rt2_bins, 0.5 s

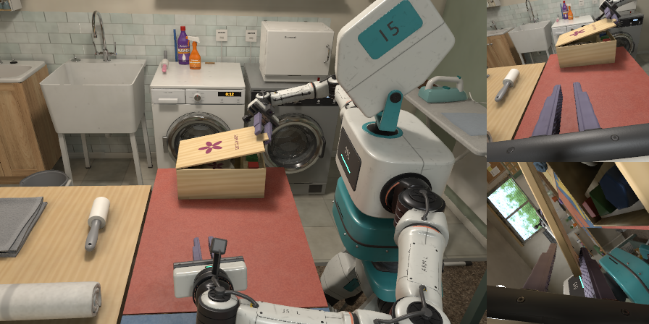R 357 -290 198, 5 99 -12, -72 -5 -69, 39. L 512 268 204, 17 -94 -31, -98 -17 0, 20. Base. Camera 446 893 773, -2 -87 -50, -100 0 3

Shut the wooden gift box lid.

0 124 127 103 128 126 128 179 128 128 128 128 128 128 216 128 128 128
